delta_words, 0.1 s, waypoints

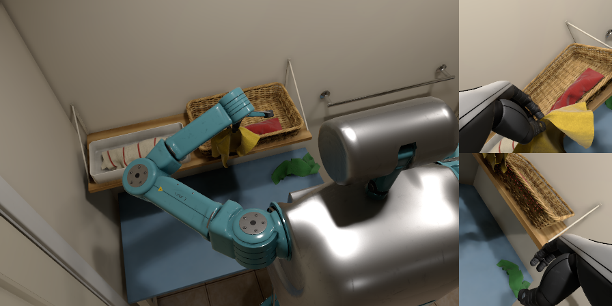R 317 960 744, 0 100 0, -57 0 82, 44, tips 15 17 124, 21 76 125, 4 77 125. L -15 780 699, 0 100 -1, 25 -1 -97, 0, tips 16 -42 122, 22 -57 124, 3 -56 124. Base. Camera 1386, -3 79 61, 100 3 0

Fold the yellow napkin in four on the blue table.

R right 2 up 2 near 6 tipaway 0 open 1t500500500i500500500m500500500 L right 2 up 2 near 6 tipaway 0t504471483i498522490m501508496 B498500500
